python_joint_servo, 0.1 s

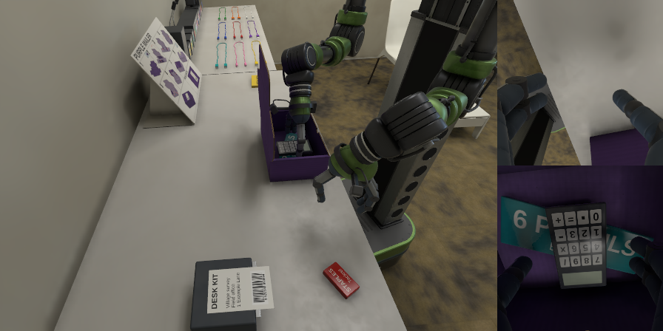R joints -33 2 102 25 -73 137, 436 61 48, 3 -1 -100, -26 -96 0, 103, tips 0 -61 145, 12 59 147, -12 60 146. L joints 26 -2 112 34 -89 124, 463 339 84, 0 0 -100, 82 -58 0, 69, tips 0 44 145, 12 -42 146, -12 -42 146. Torso joints 708. Base. Camera 778 649 571, -22 -70 -68, -94 34 -3
right.servo_j([-0.578, 0.038, 1.775, 0.443, -1.267, 2.388])
right.gripper.move(0.103)
right.move_thumb(0.000, -0.061, 0.145)
right.move_index(0.012, 0.059, 0.147)
right.move_middle(-0.012, 0.060, 0.146)
left.servo_j([0.455, -0.032, 1.960, 0.599, -1.550, 2.173])
left.gripper.move(0.069)
left.move_thumb(0.000, 0.044, 0.145)
left.move_index(0.012, -0.042, 0.146)
left.move_middle(-0.012, -0.042, 0.146)
torso.move(0.708)
base.move(0.000, 0.000, 0.000)

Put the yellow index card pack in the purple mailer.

right.servo_j([-0.579, 0.041, 1.903, 0.415, -1.377, 2.469])
right.gripper.move(0.104)
right.move_index(0.012, 0.060, 0.147)
right.move_middle(-0.012, 0.060, 0.147)
left.move_index(0.012, -0.043, 0.146)
